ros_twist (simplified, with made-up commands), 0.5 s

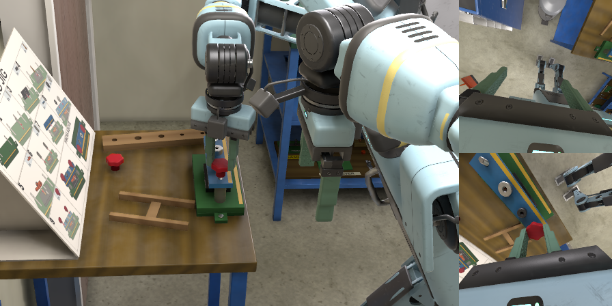R 371 -144 114, 0 0 -100, -92 39 0, 31. L 285 230 335, 0 0 -100, 0 -100 0, 110. Base. Camera 486 960 876, -10 -83 -56, -100 9 5

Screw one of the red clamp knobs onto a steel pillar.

right_twist: {linear: {x: 0.000, y: 0.000, z: -0.014}, angular: {x: 0.00, y: 0.00, z: -0.18}}
right_gripper: {position: 0.000}
left_twist: {linear: {x: 0.000, y: 0.000, z: 0.000}, angular: {x: 0.00, y: 0.00, z: 0.00}}
left_gripper: {position: 0.110}
cmd_vel: {linear: {x: 0.000, y: 0.000}, angular: {z: 0.000}}
